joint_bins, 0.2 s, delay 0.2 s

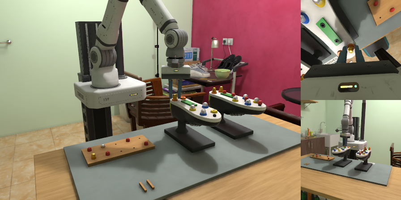R joints -15 25 113 0 42 -132, 521 125 183, -1 0 -100, -55 -83 0, 22. Torso joints 541. Base. Camera 1236 -423 445, -82 49 -30, 52 85 -2

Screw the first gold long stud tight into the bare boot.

128 128 128 128 128 128 1 128 128 128 128
